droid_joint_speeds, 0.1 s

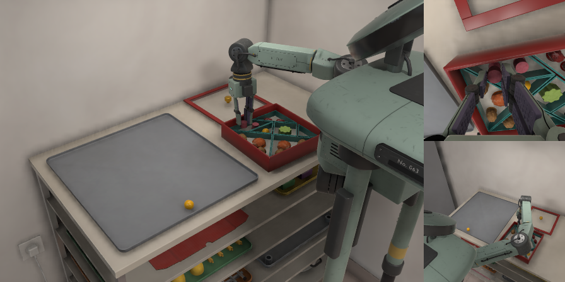R joints 57 107 -93 85 -68 94 41, 747 -126 67, -12 3 -99, -23 -97 0, 23. Torso joints 585. Base. Camera -276 750 868, 67 -49 -55, -59 -81 -1

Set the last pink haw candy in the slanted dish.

[0.00, -0.03, -0.04, 0.02, -0.02, -0.05, 0.09, 0.83, -0.001, 0.000, 0.000, 0.00]
